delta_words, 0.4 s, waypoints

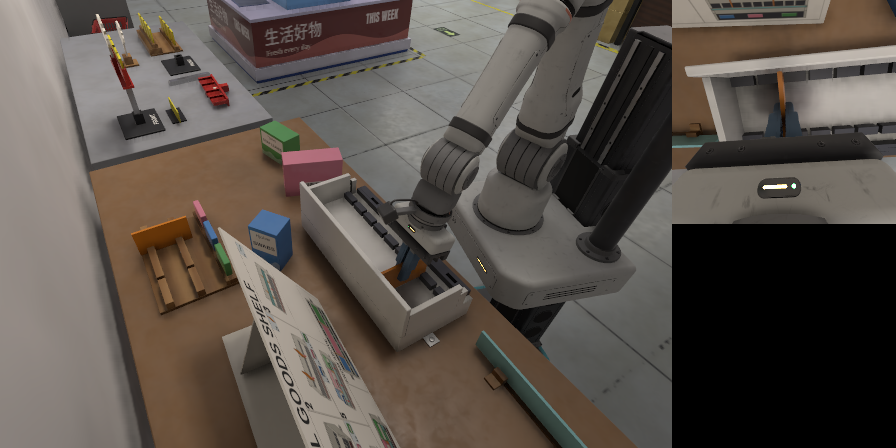R 133 570 475, -21 97 -12, -50 0 86, 4. Base. Camera 665, 1 69 72, 100 -2 0

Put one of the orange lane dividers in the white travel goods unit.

R down 6 close 4 B500500500
